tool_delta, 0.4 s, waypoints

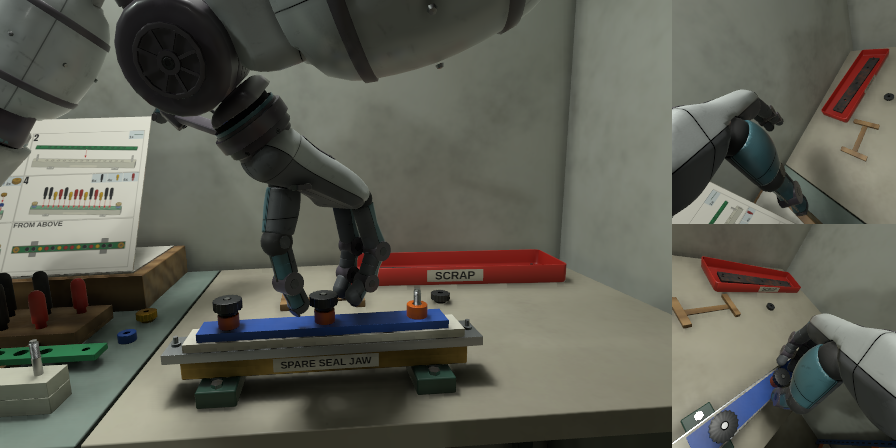R -17 139 397, 1 100 0, 85 0 53, 38, tips 21 29 153, 34 87 155, 9 87 154. L -216 -70 660, 0 100 0, -53 0 -85, 119, tips 21 14 152, 30 -130 154, 6 -130 154. Base. Camera 242, -1 17 98, 100 3 0

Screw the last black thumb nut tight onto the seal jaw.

R507524471500500495499t500500500i500500500 L500500500 B500500500
